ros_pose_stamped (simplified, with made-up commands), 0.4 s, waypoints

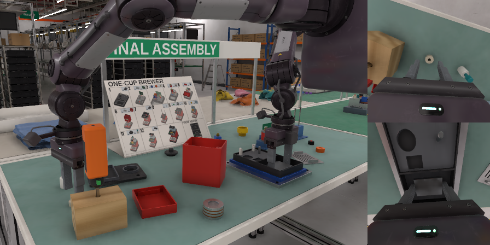R 241 -3 32, -1 0 -100, -1 -100 0, 70. L 427 574 48, 0 0 -100, 99 16 0, 47. Base. Camera -271 778 374, 77 -60 -23, -61 -79 1
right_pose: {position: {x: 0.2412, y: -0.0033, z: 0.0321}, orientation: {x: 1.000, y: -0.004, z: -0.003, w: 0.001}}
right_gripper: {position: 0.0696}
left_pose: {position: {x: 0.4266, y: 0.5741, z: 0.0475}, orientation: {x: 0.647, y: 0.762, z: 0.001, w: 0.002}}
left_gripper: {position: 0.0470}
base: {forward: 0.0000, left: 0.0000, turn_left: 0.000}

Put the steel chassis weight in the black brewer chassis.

right_pose: {position: {x: 0.2399, y: -0.0018, z: 0.0321}, orientation: {x: 1.000, y: -0.004, z: 0.000, w: 0.001}}
right_gripper: {position: 0.0818}
left_pose: {position: {x: 0.4266, y: 0.5742, z: 0.0475}, orientation: {x: 0.647, y: 0.762, z: 0.001, w: 0.002}}
base: {forward: 0.0001, left: 0.0000, turn_left: 0.000}
